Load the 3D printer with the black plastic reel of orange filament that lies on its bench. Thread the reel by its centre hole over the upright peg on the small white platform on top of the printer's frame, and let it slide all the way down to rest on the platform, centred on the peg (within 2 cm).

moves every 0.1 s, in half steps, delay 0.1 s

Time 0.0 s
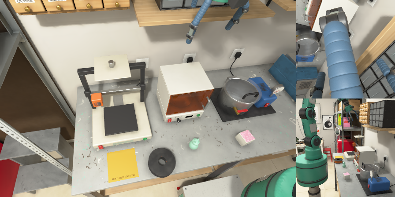C554 R541568368506591540401499517128e638481263

hold
R499510490496502502500
R497526474488504505500
R496546456479506510500
R494564442471510515496
R495576434466516518500
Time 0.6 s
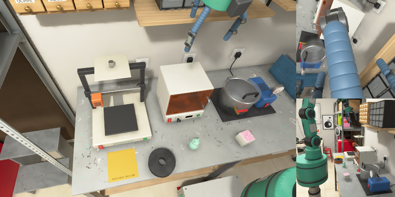C554 R540574361503595531402496521125e639481263

R495578434462520518496
R494574438460522518500
R494570444460524520495
R495568448462526520500
R495566452462528520495
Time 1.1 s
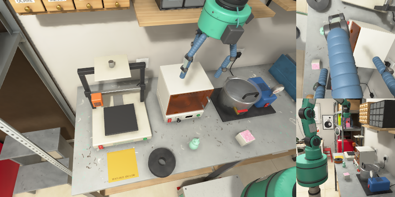C554 R539594346490600500409491541115e638481265

R495562454462530518500
R498560458461530516496
R498558460463532516500
R496558462465532516496
R496556464465532514500
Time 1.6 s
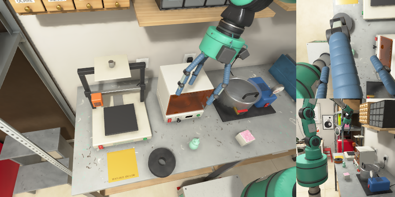C554 R538609335473592474425497566102e636483269

R496554464465534514495
R495554466467536513500
R497552466467536511496
R497552470467536509500
R497554472467536509496
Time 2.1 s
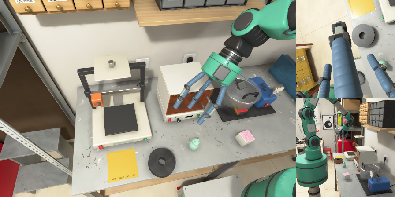C554 R537623326453578459448513585091e633486275

R497554470469536507500
R497554470469538507496
R495556472468538505500
R497558472470538503497
R497560474470538501500
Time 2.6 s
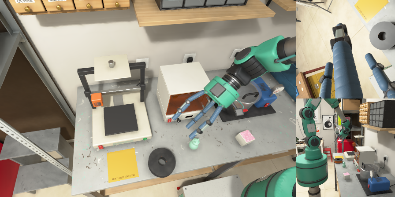C554 R536637318435563458476536590081e630491283

R497564472470540499496
R497566472472540499500
R497572470472540497500
R497576470473540493500
R497582472473540491500e459536532
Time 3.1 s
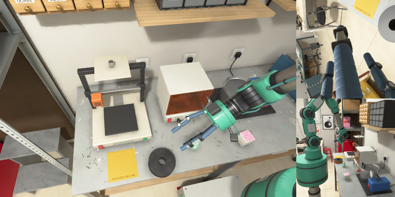C554 R535655311423555467508559580076e624498291

R495590472475538489500e448542540
R495600470474538487500
R493608473478536484500
R493610475482532482500
R494608481486526481500
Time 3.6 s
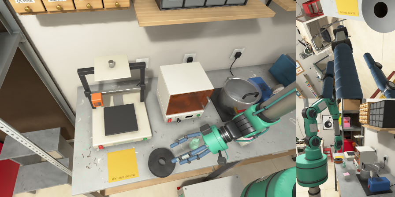C554 R533679304421558481539572558076e610509299

R492602485488520483500
R495582488493514487500
R493560495495508490500
R496532498
R500514498
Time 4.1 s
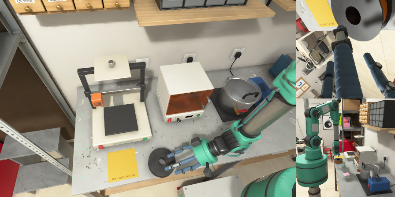C554 R532701301426566485554571545076e595524304

hold
hold
hold
R498502500
R492516499
R486532497
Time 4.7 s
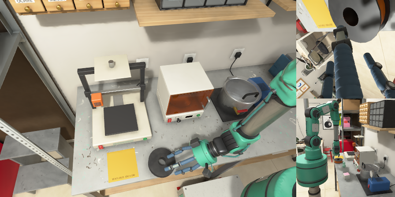C554 R531702301426566486554571546076e594526305

R479548494e456544519
R477552494
R479546496
R486534497
R490526497
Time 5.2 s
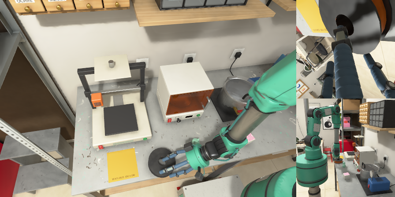C554 R526713300426566485554571545076e584536308

R490524497
R494514499
hold
hold
R500498500500500500460
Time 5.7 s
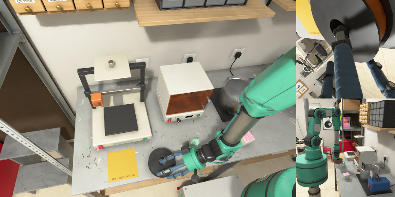C554 R525718300426566485554571546076e581541309

R500498500500500500460
R500500500500500500460
R500500500
R500500500500500500460
R500498500500500500460
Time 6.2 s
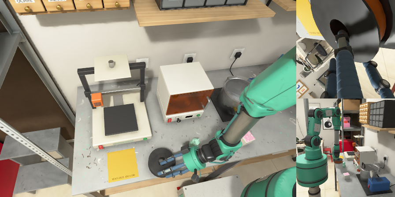C554 R524718300426566485554571546055e581541309

R500500500500500498460
R500500500500500498460
R500500500498500500460
R502500498498500500500
hold
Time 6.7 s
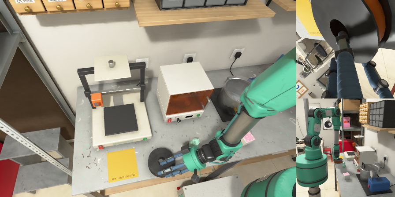C554 R524717300426566486554570546053e581541309

R500500498
hold
hold
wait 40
R500486500
R500470500
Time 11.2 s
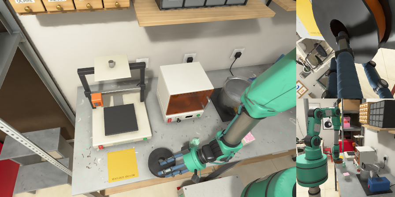C554 R525717300426566487554570547052e581541308

R498446502
R496428502
R494408505
R493392509
R491384513
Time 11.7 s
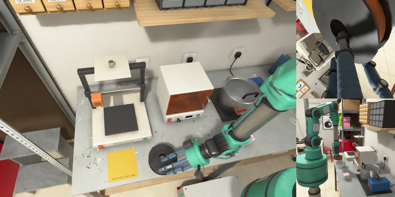C554 R524701300427566486555570545052e589527303

R488382515
R484384518
R480384522
R477386529
R473386533
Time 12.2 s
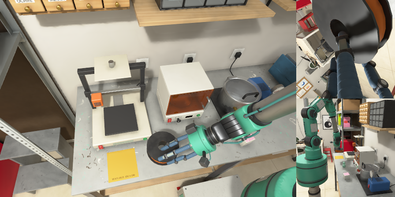C554 R521672305427567486555570545052e607504289

R470390537
R466390542
R461396548
R457402553500504502500
R452408559500508502500
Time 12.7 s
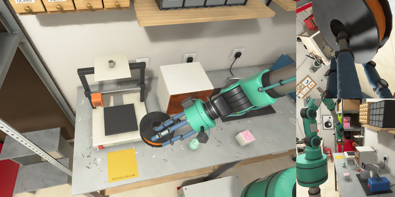C554 R512645315427567485555570545052e620490280

R448412564502512502500
R445418570502516500500
R443426574502520502500
R440434579502522502500
R438442581502524502500
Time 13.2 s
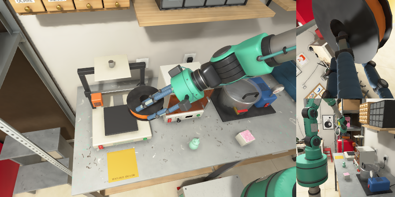C554 R498625332426567495561570537052e623486277

R432450585502526502500
R433458587502526502500
R431466590500526502500
R429474592502526502500
R429482592502524502500
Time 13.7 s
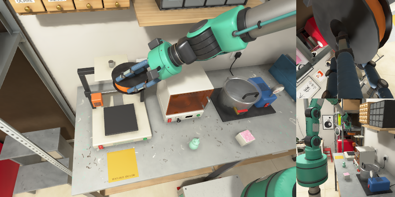C554 R481614354427567511567570523052e616486282

R429490590502522502500
R431494590502520502500
R432502585502518502500
R441504574502516502500
R452506561502512502500
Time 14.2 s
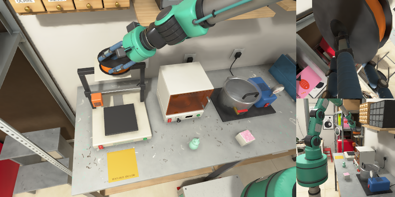C554 R463613377430567524570570511052e601492293

R466504542
R479504526502502500500
R489500513
R496498504
hold
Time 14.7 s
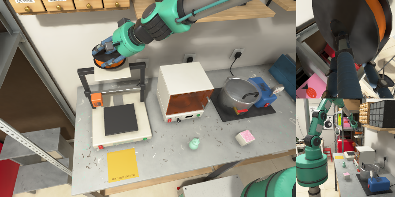C554 R456614385430567527571570508052e593497299

hold
hold
hold
R502510502502500500500
R504524502504500500500
R504536502
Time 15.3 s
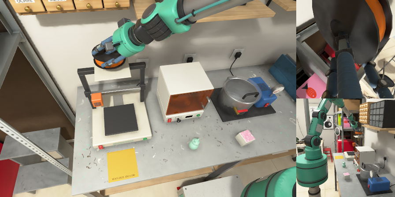C554 R456615385430566527571570509052e592497299

R502534500
R502530500e489510509
R500524500e491506507
R500516500e494504505
R502514498e496506502
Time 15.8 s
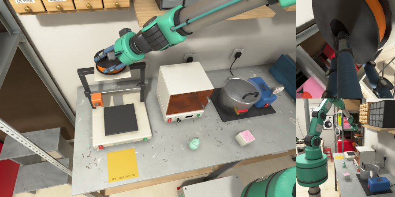C554 R456624386430566528570570510052e590500301

Re498504500
R502500498
hold
hold
hold
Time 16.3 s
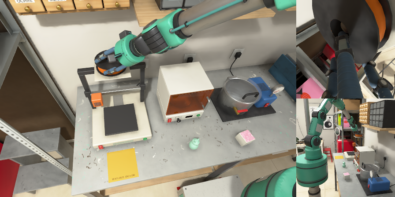C554 R456625386430566528571570510052e589501302

R500500500500500500524
hold
hold
R502500500
hold
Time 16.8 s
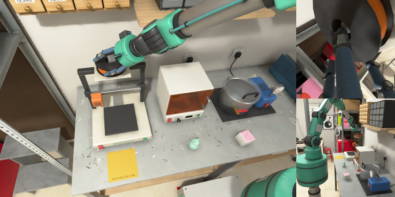C554 R456626386430566528571570510077e589501302

hold
R504496498
R514482495
R523466490
R535452484
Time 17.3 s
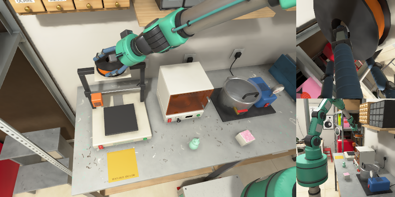C554 R458624385430566528571570510076e590500301

R546446479500500500520
R565444471
R579442466500500500540
R583448465498500498540
R573460470498500498531
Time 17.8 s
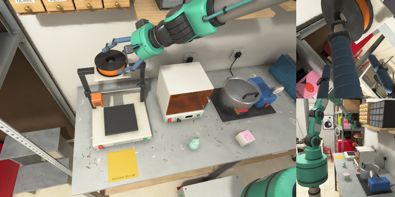C554 R473609378430565529570571510109e605491291

R556474478
R537484484
R517492492
hold
hold
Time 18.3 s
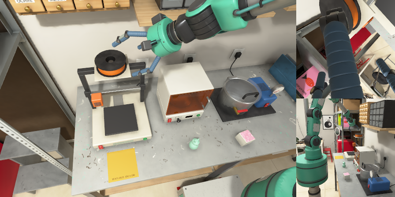C554 R484604374430566528570570510127e616485284

hold
hold
hold
hold
hold
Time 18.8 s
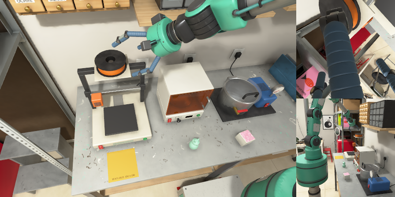C554 R484604374431566528571570510128e616485284

hold
hold
hold
hold
hold
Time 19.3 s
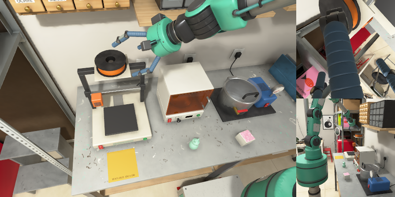C554 R484604374431566528571570510128e616485284

done
